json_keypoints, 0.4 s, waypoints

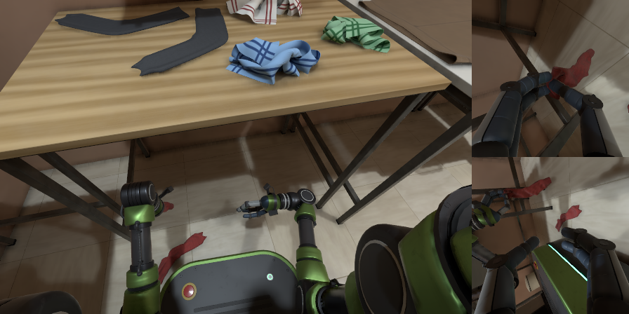R 386 -85 263, 4 88 -47, -2 -47 -88, 34, tips 0 -26 145, 12 25 147, -12 25 147. L 485 269 303, 62 33 -71, -59 -40 -70, 0, tips 0 6 142, 12 -6 145, -12 -6 144. Base. Head -9 54. Camera 103 -11 1042, 57 -9 -81, -15 -99 0
{"right": {"points": [381.2, -190.9, 319.9, 386.6, -72.5, 287.1, 385.6, -97.9, 239.5], "thumb": [0.0, -25.9, 145.5], "index": [11.5, 25.2, 146.7], "middle": [-11.5, 25.2, 146.7]}, "left": {"points": [410.9, 229.4, 388.7, 479.0, 265.0, 296.0, 490.9, 273.0, 310.0], "thumb": [0.0, 6.5, 141.8], "index": [11.5, -6.3, 144.8], "middle": [-11.5, -5.8, 144.2]}, "base": [0.0, 0.0, 0.000], "head": [-0.152, 0.951]}

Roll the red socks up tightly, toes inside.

{"right": {"points": [381.1, -191.0, 319.9, 386.6, -72.5, 287.3, 385.6, -98.0, 239.5], "thumb": [0.0, -26.1, 145.1], "index": [11.5, 25.4, 146.6], "middle": [-11.5, 24.9, 146.7]}, "left": {"points": [410.8, 236.9, 389.6, 486.6, 262.1, 299.5, 500.5, 263.9, 313.8], "thumb": [0.0, -0.7, 138.4], "index": [11.5, 0.9, 142.1], "middle": [-11.5, -0.2, 141.8]}, "head": [-0.152, 0.949]}
